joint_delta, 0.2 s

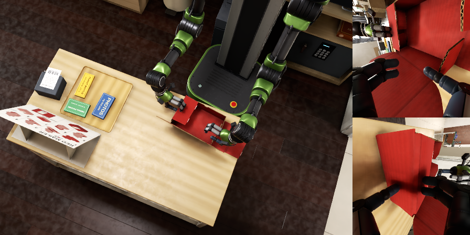R joints -1 14 84 17 -92 -90, 568 -61 833, 3 84 -54, -11 54 84, 41, tips 0 -31 131, 12 28 131, -12 26 131. L joints 5 20 84 16 -98 -92, 615 125 881, 9 -82 -57, 10 58 -81, 45, tips 0 32 130, 12 -30 130, -12 -30 130. Torso joints 613. Base. Camera 1128 228 2548, -28 -16 -95, -52 85 1

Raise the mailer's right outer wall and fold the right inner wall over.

R498500496496504501484t500500500i500495498m500494499 L495472518497514504499t500500500i500500500m500500500 B500500500
